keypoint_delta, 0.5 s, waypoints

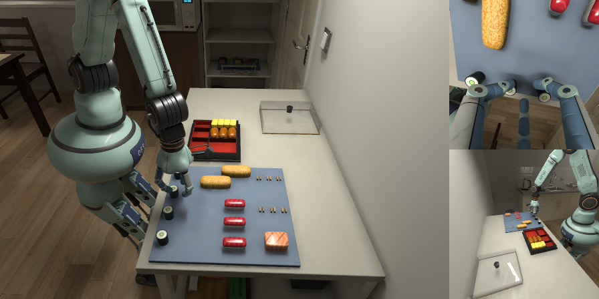R -129 568 551, 0 100 1, -31 1 -95, 36, tips 0 -26 146, 23 13 147, -23 13 147. Base. Camera 641, 0 62 79, 100 0 0

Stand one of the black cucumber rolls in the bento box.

R478501398519500486478499510t500499500i500500500m500500500 B499500500
